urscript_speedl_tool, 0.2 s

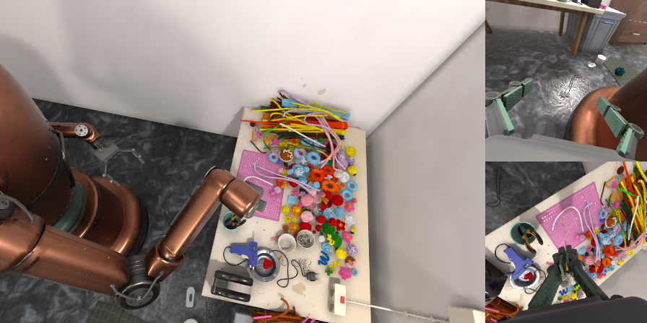R 90 830 236, 23 94 26, 41 -33 85, 3. L -464 1113 433, 66 54 -52, -64 4 -77, 138. Camera 1437, 5 91 42, 100 -6 0

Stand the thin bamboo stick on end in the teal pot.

speedl(in_tool([0.034, -0.032, -0.053, 0.01, -0.38, -0.58]), a=5) # right
rq_move(255) # right
speedl(in_tool([0.000, 0.000, 0.000, 0.00, 0.00, 0.00]), a=5) # left
rq_move(0) # left
